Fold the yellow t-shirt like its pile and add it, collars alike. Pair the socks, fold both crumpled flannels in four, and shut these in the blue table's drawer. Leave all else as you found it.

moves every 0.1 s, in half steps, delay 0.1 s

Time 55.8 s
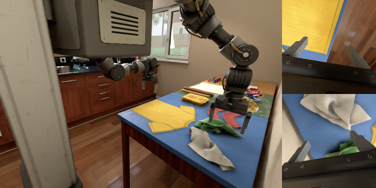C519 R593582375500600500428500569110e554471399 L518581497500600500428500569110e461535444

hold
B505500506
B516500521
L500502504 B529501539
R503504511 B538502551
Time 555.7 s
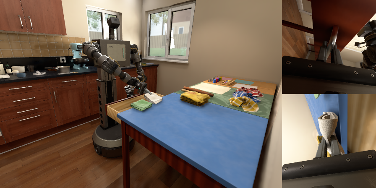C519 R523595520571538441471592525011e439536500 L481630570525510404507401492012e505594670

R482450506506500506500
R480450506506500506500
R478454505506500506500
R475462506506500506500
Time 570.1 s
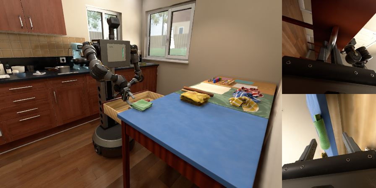C519 R487606497562534429477594525070e426542493 L470630580525510404507401492012e495595681

R523502474
R524500472
R524500475
R521500477
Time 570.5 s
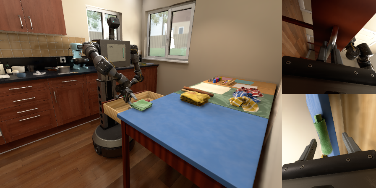C519 R492607492562534430477594525070e436533496 L470630580525510404507401492012e495595681

R517500480
R512500484
R509498489
R503500495
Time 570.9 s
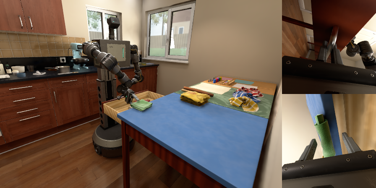C519 R495607489562534430477594525070e442527499 L470630580525510404507401492012e495595681

hold
hold
R500498500501500498500
hold
hold
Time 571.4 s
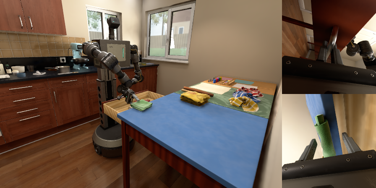C519 R495607488562534430478594526070e443526499 L470630580525510404507401492012e495595681

hold
R499500502500500500460
R500500500500500500460
R498500499500500500460
R500498500500500500460
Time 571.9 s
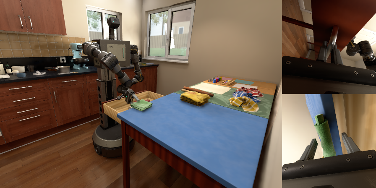C519 R495607488562534430478594526053e443526500 L470630580525510404507401492012e495595681

R499498502500500500460
R499500502500500500461
R497500501
hold
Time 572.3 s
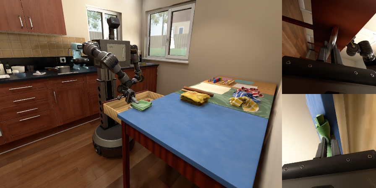C519 R495606488562534430478594526009e443526499 L470630580525510404507401492012e495595681

hold
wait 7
R496494502501500503500
R495484504502500504500
R494470506504502505500
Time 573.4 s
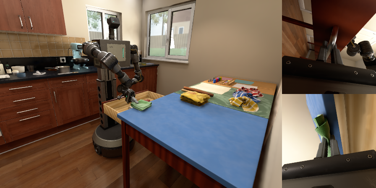C519 R495605489562535430476594526009e441526498 L470630580525510404507401492012e495595681

R493460508506500506500
R490456508506500506500
R491454511506500506500e423534458
R488454512506500506500e400566460
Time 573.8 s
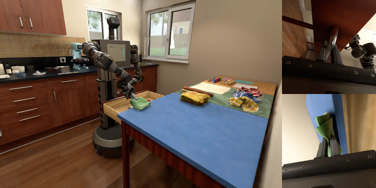C519 R494597491560541431472591531009e430529490 L470630580525510404507401492012e495595681

R484452511504500505500e388588472
R481448512505498503500e385610493
R479446511504500505500e385624517
R475450511504498505500e397626538
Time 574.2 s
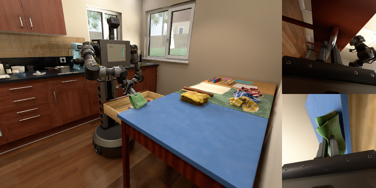C519 R491588492558547433468588534009e407550489 L470630580525510404507401492012e495595681

R471456508504500505500e414620558
R469470512503500502500e438596560
R468484514502500504500e452574555
R464492520e463550541
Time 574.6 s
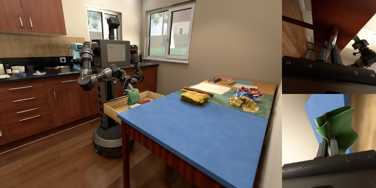C519 R485582494557550435466586537009e393570500 L470630580525510404507401492012e495595681

R463500522
R463504522
R467506520
R472506518
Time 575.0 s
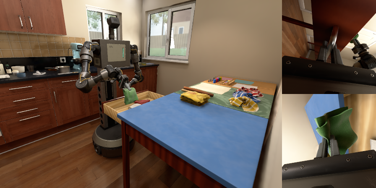C519 R478582498557550435465586537009e387575504 L470630580525510404507401492012e495595681

R478504513
R487504506
hold
R499502502
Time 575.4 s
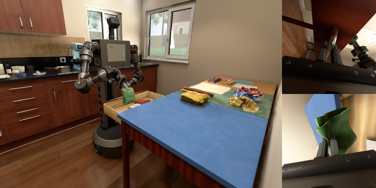C519 R475583500557550435465586537009e385576505 L470630580525510404507401492012e495595681

hold
hold
hold
hold
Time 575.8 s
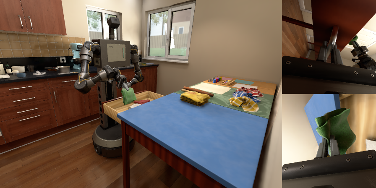C519 R475583500556550435465586537009e385576505 L470630580525510404507401492012e495595681

hold
hold
hold
hold
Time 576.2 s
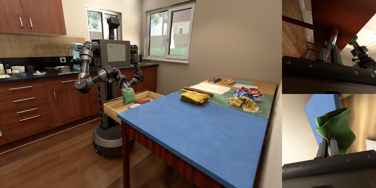C519 R476583500556550435465586537009e385576505 L470630580525510404507401492012e495595681

hold
hold
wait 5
R500508500
R503516499498500496500
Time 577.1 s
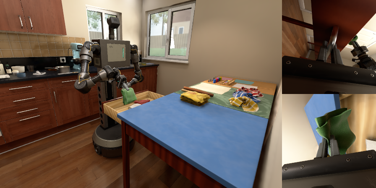C519 R476583500556550435465586537009e385576505 L470630580525510404507401492012e495595681

R507528497494500494500e530450450
R507536492494500494500e542436442
R505544491494502494500e550434448
R505544491495502492500e557434460
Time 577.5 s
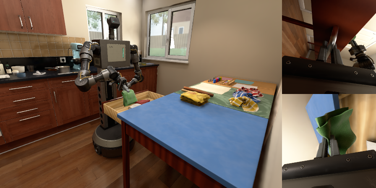C519 R477589499558546433469589533009e393564495 L470630580525510404507401492012e495595681

R507542492494500491500e563442470
R508542491495500492500e564450480
R509542489496500495500e563454489
R510544487e566454495
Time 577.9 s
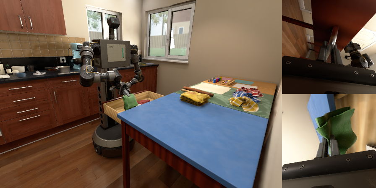C519 R478597498561539431474592530009e405554490 L470630580525510404507401492012e495595681

R513544487498502499500e571454499
R511544486499502497500e573458507
R510540487498500496500e570462512
R505536491498500499500e559468515
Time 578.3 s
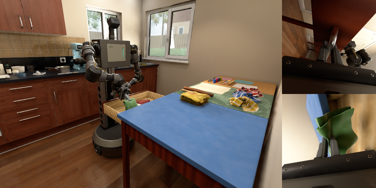C519 R481606495561538430475593529009e419545491 L470630580525510404507401492012e495595681

R497534501502500504500e537480513
R486532512508500510500e514492504
R474530524512500512500e485510498
R465526530513500513500
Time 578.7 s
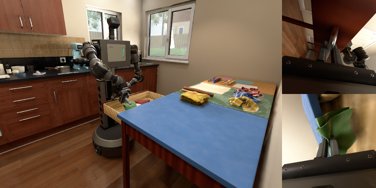C519 R480612496560542432472591531009e423543492 L470630580525510404507401492012e495595681

R464528532514500515500
R467528531517500518500
R470530531519500519500
R468532530520500521500
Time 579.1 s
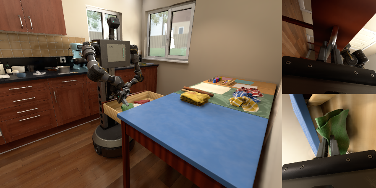C519 R473618502555554436463584540009e416548491 L470630580525510404507401492012e495595681

R469532528522500522500
R470530526523500523500
R474528524523500523500e487508499
R476528525522500522500e498500499
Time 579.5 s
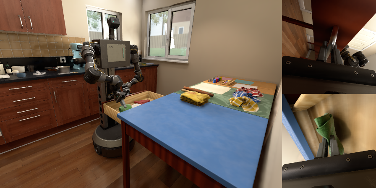C519 R467624507546570445452571551009e410552491 L470630580525510404507401492012e495595681

R479528523522500522500e512482496
R480526521522500522500e520470491
R483522516520500521500e525462489
R486520512516500519500e523466488
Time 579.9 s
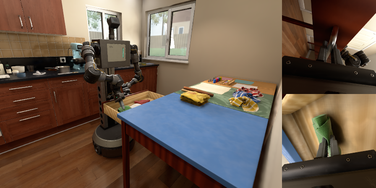C519 R463630511535583455443556560009e413547490 L470630580525510404507401492012e495595681

R489514507514500515500e514474492
R491510506510500511500
R495504504506500506500
hold
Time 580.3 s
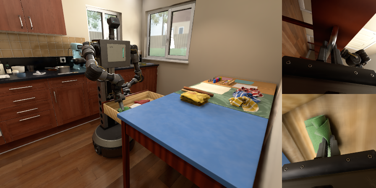C519 R462632513527588462438546564009e415544489 L470630580525510404507401492012e495595681

hold
R500500500502500501500
R500500500502500501525
hold
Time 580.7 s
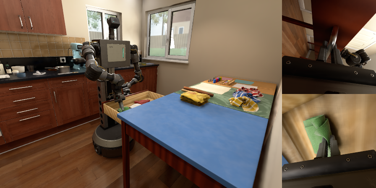C519 R462632513527589463438546564009e415544489 L470630580525510404507401492012e495595681

hold
hold
hold
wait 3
R495494504e509492501
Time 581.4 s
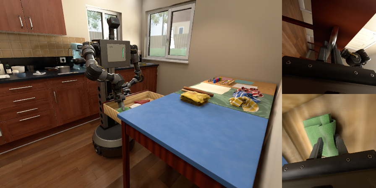C519 R462632513527589463438545564034e415544489 L470630580525510404507401492012e495595681

R492486509e518484501
R488476516498500499500e535476505
R487470518e547466507
R488466516e553456509
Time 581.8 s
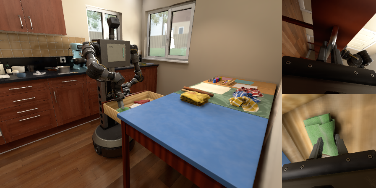C519 R460628515527589463438546564034e421540489 L470630580525510404507401492012e495595681

R490466513e555450510
R493464508e552444510
R495464504501500503500e545440506
R499462502e541436506
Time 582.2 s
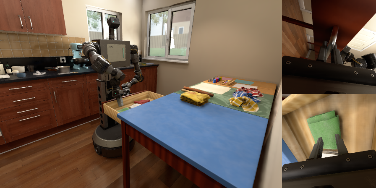C519 R458621517527589463438546564034e430529491 L470630580525510404507401492012e495595681

R498464503502500504500e537436508
R497462501502500504500e533432508
R499462502502500504500e529432506
R497464501502500504500e523438509
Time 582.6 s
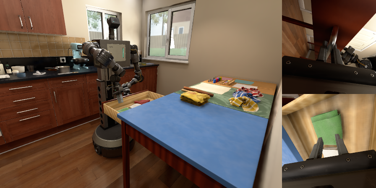C519 R458614517525590464437544564034e437517492 L470630580525510404507401492012e495595681

R499468502e516452508
R497476501503500502500e504464500
R499482502e501478498 Le504500500
hold
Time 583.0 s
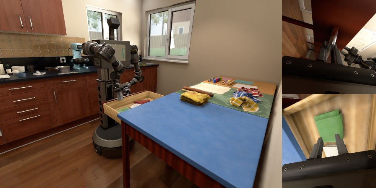C519 R458609517524591466436542565034e439509493 L470630580525510404507401492012e495596681

R500494500
hold
hold
hold
R499496497 L502498497
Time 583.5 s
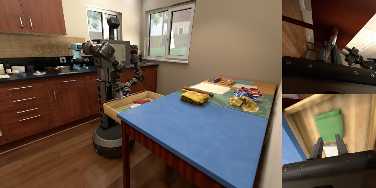C519 R458609517524591466436541565034e438508493 L470630580525510404507401492012e495595681

R499488497 L508498491
R500480493 L519498481
R499470490 L528498470
R498466487 L534498462501500498500
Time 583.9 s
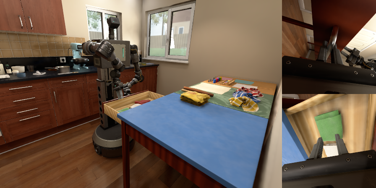C519 R458605516524591466436542565034e437505492 L473630578525510404507401492012e496595680

R498464487 L537498462
R498466487 L535498461
R498466487 L534498462
R498468487 L534498462
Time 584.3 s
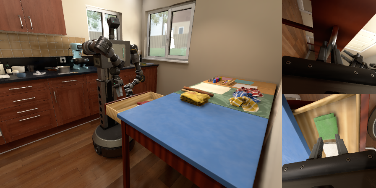C519 R458598514524591466436541565034e434498490 L480630571525510404507401492012e501595676

R498472487 L534498462
R497476489 L534498462
R497478489 L534498462
R497482489 L534498462
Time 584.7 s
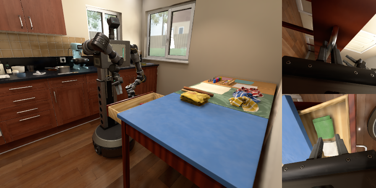C519 R457593512524591466436542565034e431493488 L486630564525510404507401492012e504594672

R498484487500498500500 L534498462
R497486489499498497500 L534498462
R497486489499496497500 L534498462
R497486489499496497500 L534498462
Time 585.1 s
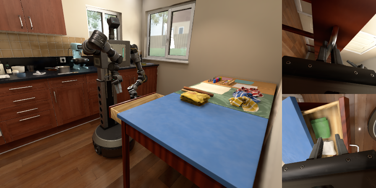C519 R457590510526590466436542564034e427491486 L493630557525510404507401492012e507594667

R497484489501496498500 L534498462501500498500
R497486489501496498500 L534498462
R497486489501496498500 L534498462
R498488492499496497500 L534498462
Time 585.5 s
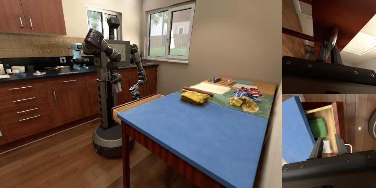C519 R456587508527590467435543562034e422489484 L499630550525509404507401492012e510593663

R498488492 L534498462
R496488491499496497500 L534498462
R497488489501496498500 L534498462
R496490488501496498500 L533498464
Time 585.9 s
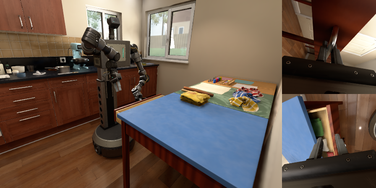C519 R456585506530590467434544561034e417488482 L506630544525509404507401492012e513592658

R497492489501496498500 L533498464
R498492492500496496500 L533498464
R498490492 L534498462
R496492491499496497500 L534498462
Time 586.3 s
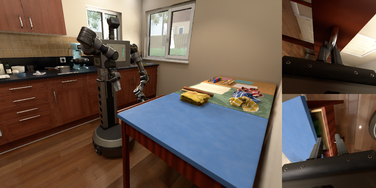C519 R456583504532589468433545559034e412487480 L512630537525509404507401492012e515591653

R496492491 L534498462
R496494491501496498500 L533498464
R496494491 L533498464
R495496492501496498500 L533498464
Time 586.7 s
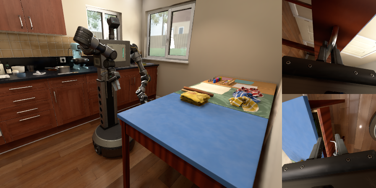C519 R455582502534589469432546558034e406487478 L519630530525509404507401492012e517590648

R495496492499496497500 L534498462
R495498492499496497500 L532498466
R497498493 L529498468
R496498495501498498500 L522498476
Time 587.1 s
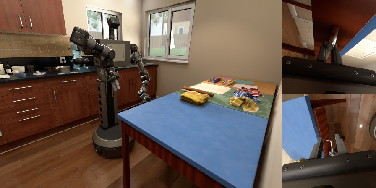C519 R454581501536588470431547556034e402488477 L525630524525509403507401492012e518589642

R498498496501498498500 L517498480
L510498487
hold
hold
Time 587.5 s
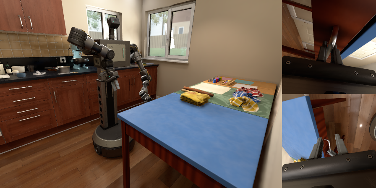C519 R454581501537588471431547555034e400489476 L528630521525509404507401492012e518588640

hold
L502498497
L504498493
L505498491
L508498491
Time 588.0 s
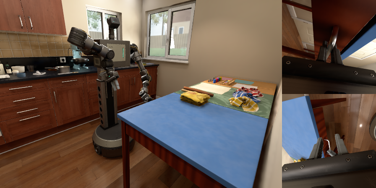C519 R454581501537588471431547555034e400489476 L528630521525509404507401492012e518588639

L508498491
L508498491
L508498491
L507498492
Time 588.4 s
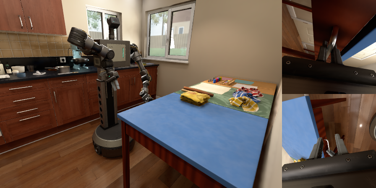C519 R454581501537588471431547555034e400489476 L530630519525509404507401492012e518588637

L507498492
L505498491
L508498491
L508498491
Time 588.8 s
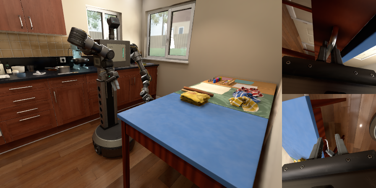C519 R454581501537588471431547555034e400489476 L531630518525509404507401492012e518587636

L508498491
L508498491
L500500500500500500500
hold
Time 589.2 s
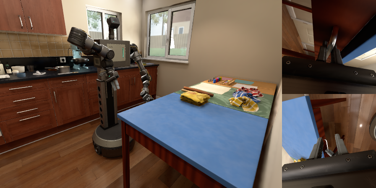C519 R454581501537588470431547555034e400489476 L531630517525509404507401492012e518587635

hold
hold
hold
hold
